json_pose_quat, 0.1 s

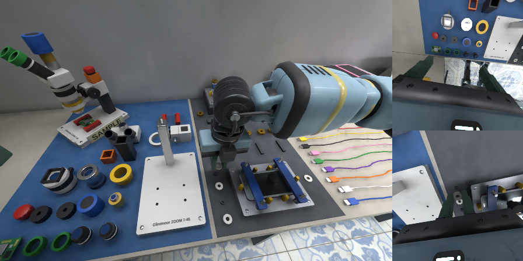R 447 -72 52, 0 1 -100, 11 -99 -1, 21. L 335 300 264, 1 1 -100, 0 -100 -1, 110. Base. Camera 223 -2 412, 71 -2 -71, -3 -100 0
{"right": {"position": [0.447, -0.072, 0.052], "rotation": [0.004, -0.998, -0.055, -0.002], "gripper": 0.021}, "left": {"position": [0.335, 0.300, 0.264], "rotation": [0.004, -1.000, -0.001, -0.005], "gripper": 0.110}, "base": [0.000, 0.000, 0.000]}

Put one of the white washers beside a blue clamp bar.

{"right": {"position": [0.447, -0.097, 0.079], "rotation": [0.004, -0.998, -0.055, -0.001], "gripper": 0.011}, "left": {"position": [0.334, 0.300, 0.264]}}
